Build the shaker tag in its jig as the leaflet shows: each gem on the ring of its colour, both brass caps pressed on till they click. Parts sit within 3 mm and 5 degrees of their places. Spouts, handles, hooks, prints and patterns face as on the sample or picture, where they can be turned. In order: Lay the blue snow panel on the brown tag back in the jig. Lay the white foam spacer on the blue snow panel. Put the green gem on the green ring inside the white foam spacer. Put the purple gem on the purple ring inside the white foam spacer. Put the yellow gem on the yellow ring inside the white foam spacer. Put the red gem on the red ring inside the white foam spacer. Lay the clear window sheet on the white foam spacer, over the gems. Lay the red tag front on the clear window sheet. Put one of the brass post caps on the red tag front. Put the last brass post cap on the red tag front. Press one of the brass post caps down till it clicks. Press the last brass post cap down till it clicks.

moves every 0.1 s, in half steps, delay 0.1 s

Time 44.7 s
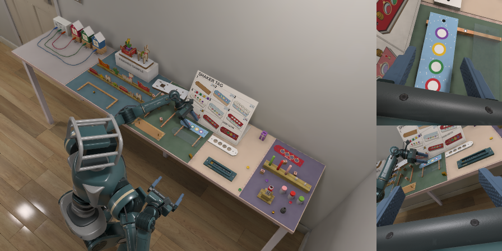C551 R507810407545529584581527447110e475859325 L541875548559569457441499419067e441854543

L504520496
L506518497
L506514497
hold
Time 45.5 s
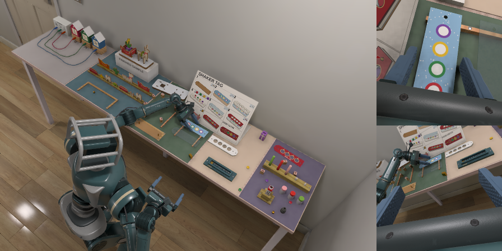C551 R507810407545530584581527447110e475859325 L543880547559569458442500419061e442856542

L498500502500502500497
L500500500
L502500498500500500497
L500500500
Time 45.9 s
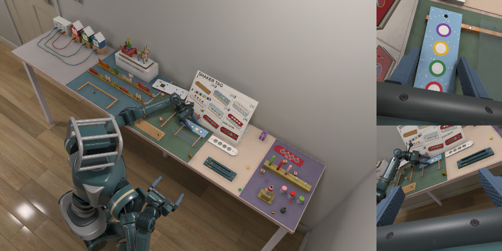C551 R507810407545529584581527447110e475859325 L542880547559569458441500419057e442856542

hold
hold
hold
L498478500
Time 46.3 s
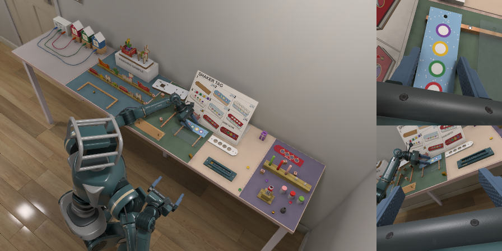C551 R507810407545529584581527447110e475859325 L542880547559569458442500419055e442856542

L492460501
L465462508
L434478515498500500500
L413490521
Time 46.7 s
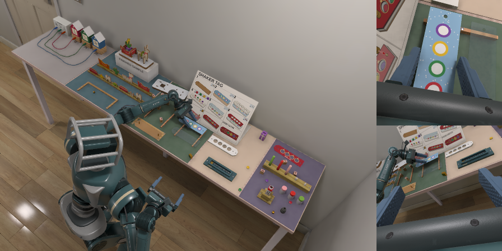C551 R507810407545529584581527447110e475859325 L537873548559569458442500419055e439855545

L405494520
L401496520
L401496520e416530529
L401494522e417526523
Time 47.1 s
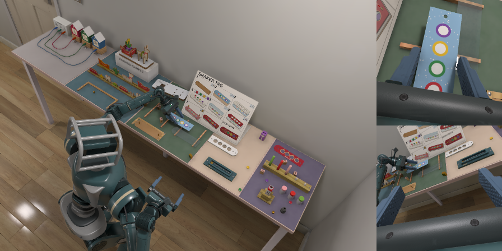C551 R507810407545529584581527447110e475859325 L516872553559569458442500418055e420863555

L401496522
L403496522
L401494522
L403494520
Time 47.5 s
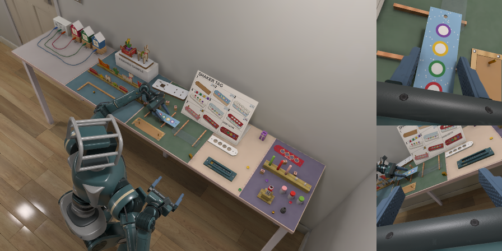C551 R507810407545529584581527447110e476859325 L495871558559568458442500418055e401867559

L409496521
L422496518
L436496513
L455498509
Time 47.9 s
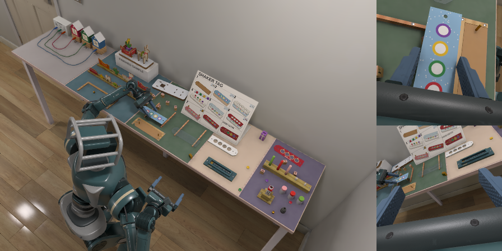C551 R507810407545529584581527447110e476859325 L476870562559568458442500418055e383867561

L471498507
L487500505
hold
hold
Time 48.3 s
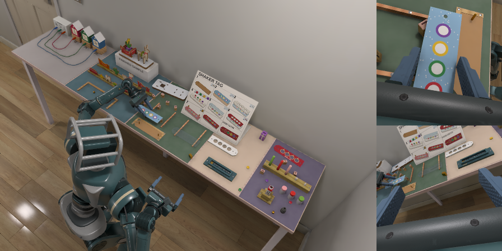C551 R507810407545529584581527447110e476859325 L471869563559568457442500419055e377866560

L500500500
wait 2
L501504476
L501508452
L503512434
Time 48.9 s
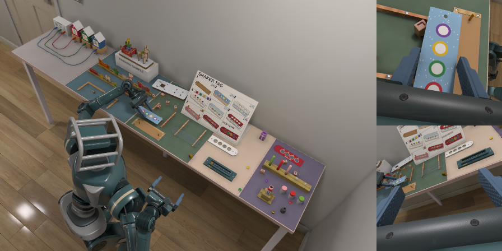C551 R507810407545530584581527447110e476859325 L471870560559568457442500419055e376866560

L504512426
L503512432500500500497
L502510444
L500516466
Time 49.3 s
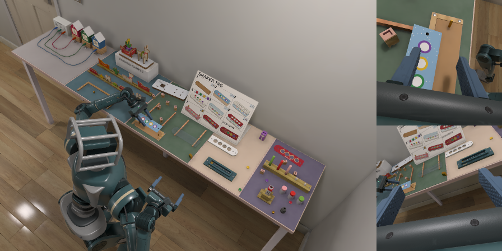C551 R507810407545529584581527447110e476859325 L471873545559569458442500419054e373868559

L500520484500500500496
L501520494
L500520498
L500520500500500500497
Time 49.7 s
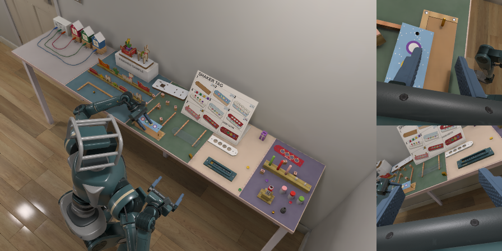C551 R507810407545530584581527447110e476859325 L472876541559569458442500419050e371870558

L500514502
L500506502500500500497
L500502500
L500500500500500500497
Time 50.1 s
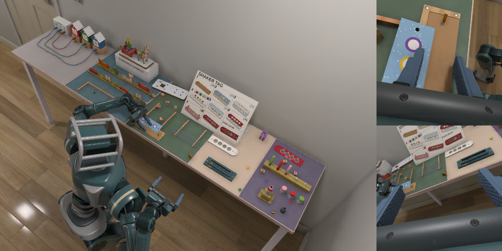C551 R507810407545529584581527447110e476859325 L472879542559569458442500418044e370870557

L500500500500500500526
hold
hold
hold
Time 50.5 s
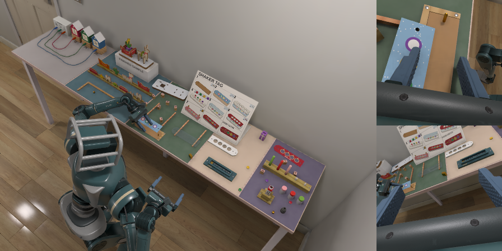C551 R507810407545529584581527447110e476859325 L472879542559569458442500418060e370870557

hold
hold
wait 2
L498488518
L496478536500500500497
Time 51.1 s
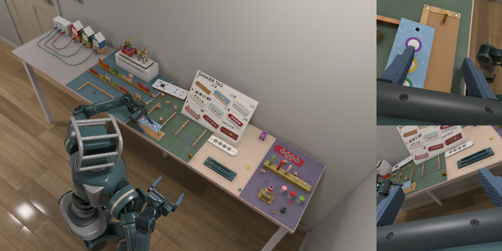C551 R507810407545529584581527447110e476859325 L471879542559569458442500419070e370870557

L493484550
L492496553500502500500
L495502546
L497500532
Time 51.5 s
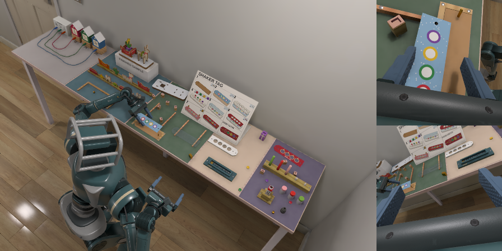C551 R507810407545529584581527447110e476859325 L470876553559569457441500419067e371869558

L496500516
hold
hold
hold
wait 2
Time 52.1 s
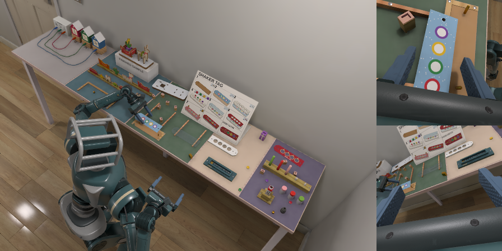C551 R507810407545529584581527447110e476859325 L470876556559569457441500419067e372868558

hold
L502502500
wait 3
L502512498498500500497
L504522496498500500496
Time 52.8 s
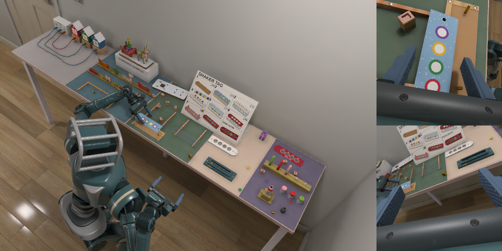C551 R507810407545529584581527447110e476859325 L470877556559569457441500419067e372868558

L507524495
L504518496
L502512498
hold
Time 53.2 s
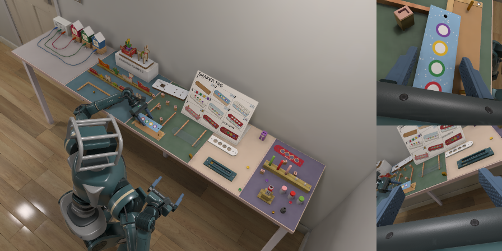C551 R507810407545529584581527447110e476859325 L471881555559568457441499419063e372870557

L500502500500500502497
L500502500500500502496
L500500500502500500500
L500500500502500500497
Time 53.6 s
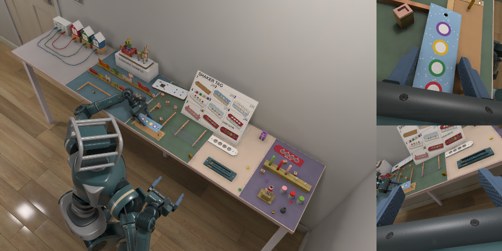C551 R507810407545529584581527447110e476859325 L471882555558568456441499419059e372870557

hold
L502502500500500500497
hold
L500502500
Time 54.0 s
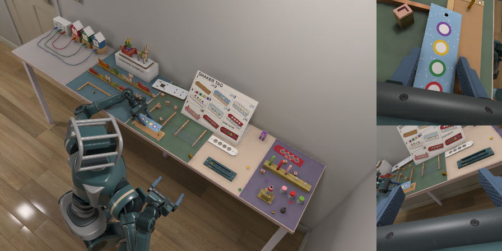C551 R507810407545529584581527447110e476859325 L471881555558569457441499419054e372870558

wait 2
L502486500
L506470499
L515462494
L523464488
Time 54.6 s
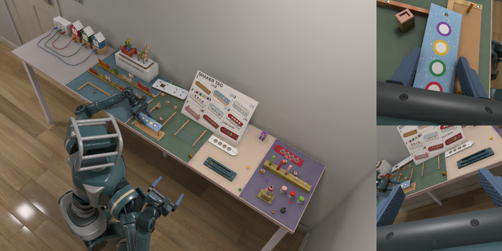C551 R507810407545529584581527447110e476859325 L472878555558569457441499419054e373869558

L523474488
L519484492
L510490497
hold
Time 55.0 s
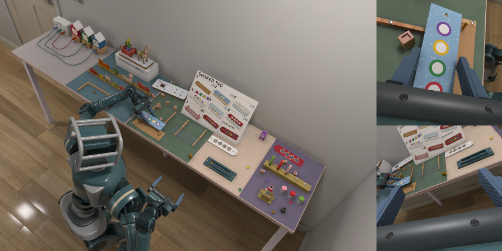C551 R507810407545529584581527447110e476859325 L476873552558569457441499419054e379869560

L500500500
hold
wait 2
L490502481
L480506460
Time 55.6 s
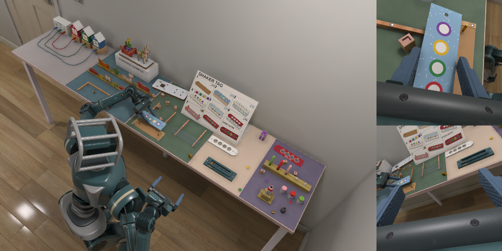C551 R507810407545530584581527447110e476859325 L477872552558569457441499419054e380869560

L477506453
L480506460
L487512474
L493518487
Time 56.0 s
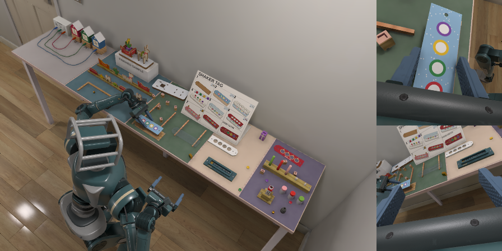C551 R507810407545529584581527447110e476859325 L472873543559569457441499419054e373869558

L496520496
L500518498
L500518500
L500518500
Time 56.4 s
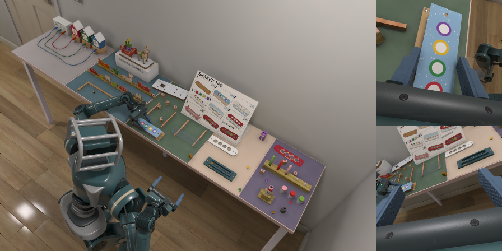C551 R507810407545529584581527447110e476859325 L471877542559569457441499419054e371870558

L500516500
L500514500
hold
hold
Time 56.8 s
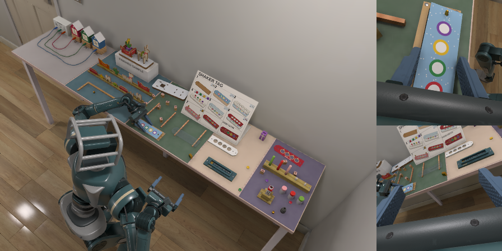C551 R507810407545529584581527447110e476859325 L471881542558569457441499419054e370871557

L500500500
hold
hold
L500500500500500500511
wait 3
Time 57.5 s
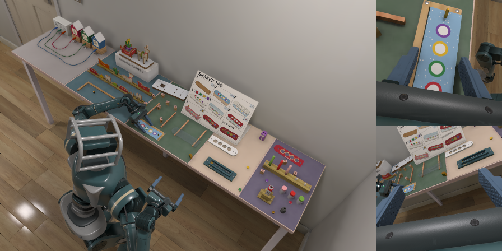C551 R507810407545529584581527447110e476859325 L471881542558569457441499419064e370871557

L500492500
L500476500
L500466500
L500464500
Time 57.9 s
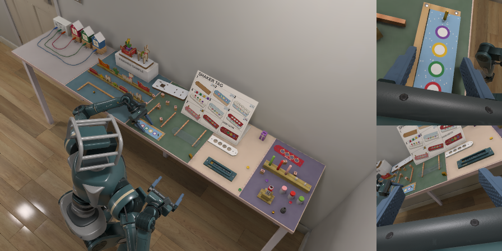C551 R507810407545529584581527447110e476859325 L471879542558569457441499419065e370870557

L500470500
L502478500
L500488500
hold
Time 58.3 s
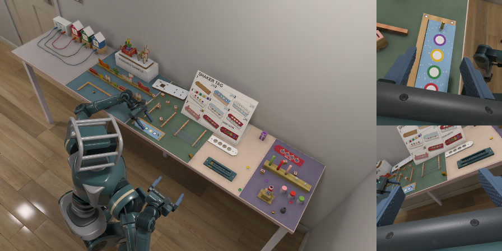C551 R507810407545529584581527447110e476859325 L471872542558569457441499419065e373868559

hold
hold
R516500522498504500460
R533500546498508500500
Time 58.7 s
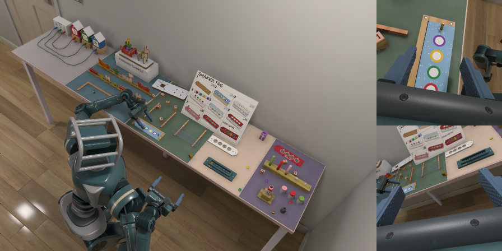C551 R507810407546529584580526447110e476859325 L471872542558569457441499419065e373868559

R551500566496512502500
R562500577496516502500e571428512
R566502583494520501500
R564502583492522501500
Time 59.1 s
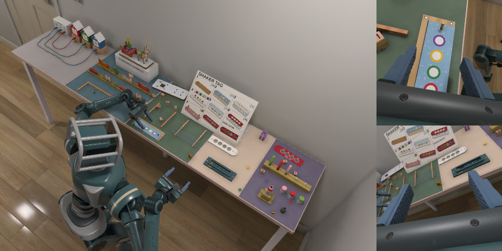C551 R519810422554533578574525438078e485847325 L471872542558569457441499419065e373868559

R555504570492526501500
R546506555494528503500e648480622
R532510536494530503500e607484608
R515518512492528501500e559482573
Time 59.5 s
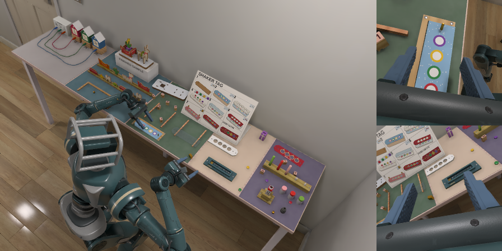C551 R530811436566539564561522424070e516837345 L471872542558569457441499419065e373868559

R501518494492522501500e530486541
R497516490496516502500 L500498500
R497510492498510500500
hold
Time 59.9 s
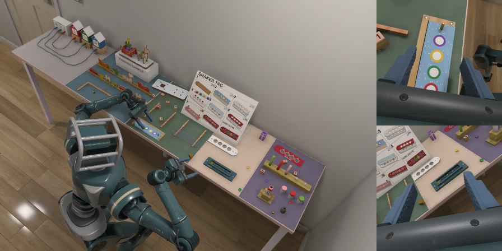C551 R531815435575541552548519415070e525834356 L471872542558569457441499419065e373868559

hold
hold
B501502500
B506508500
B511517499
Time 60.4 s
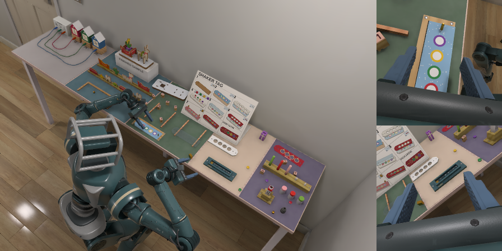C551 R531815435575542551548519414070e525833357 L471872542558569457441499419065e373868559

B516524499
B518528499
B518528499
B516524498
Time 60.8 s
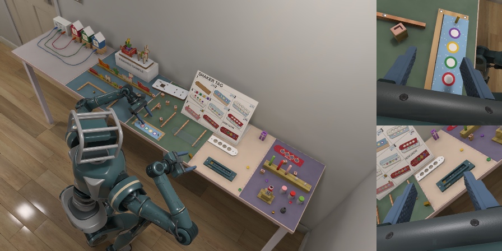C551 R529815446575542551548519414070e524833367 L470872553558569457441499419065e372868570

B512518499
B506509500
hold
hold
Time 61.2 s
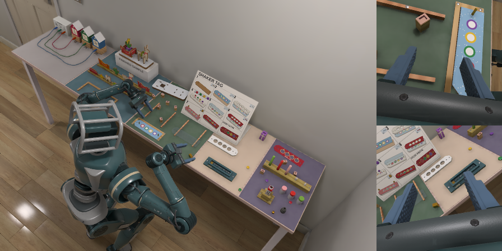C551 R528815456576542550547519414070e523833377 L470872563558569456441499419065e371868580

hold
hold
hold
R502502502
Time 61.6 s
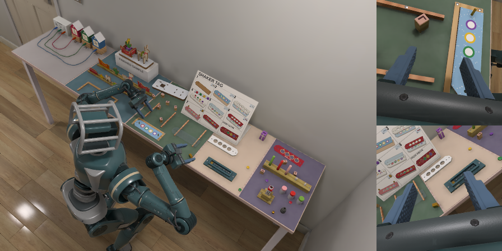C551 R528815455576542551547519414070e523833377 L470872562558569457441499419065e371868580

R514510520498506502500
R530518539496512502500
R546528559496518504500e531484566
R553536568494522503500e526474563
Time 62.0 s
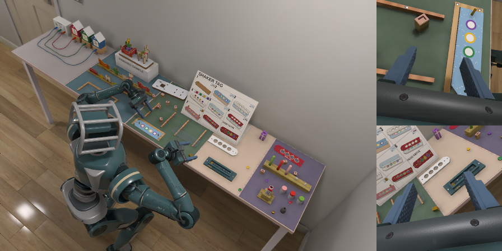C551 R533818461578544545542518411070e526833383 L470872563558569457441499419065e371868580

R557538574494524503500e523468567
R560538579494524503500e520468573
R560538579493524505500e516468576
R558540577495526506500e508460577
